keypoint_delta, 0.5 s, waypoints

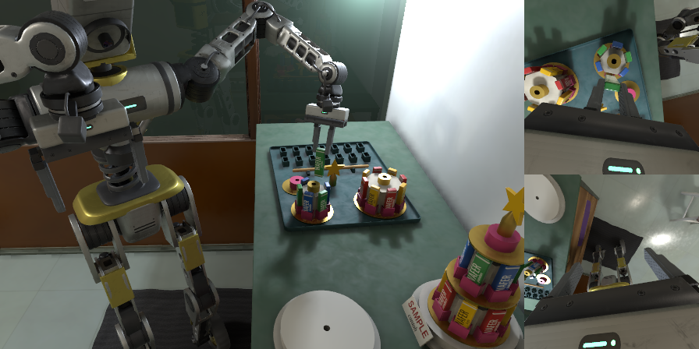R -244 305 438, 0 100 0, -82 0 -57, 110. L 158 509 902, -12 96 -25, -90 0 43, 25. Base. Camera 1525, -1 55 84, 100 2 0

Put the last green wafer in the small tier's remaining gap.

R500500500 L499565497502499500494499503 B500500500
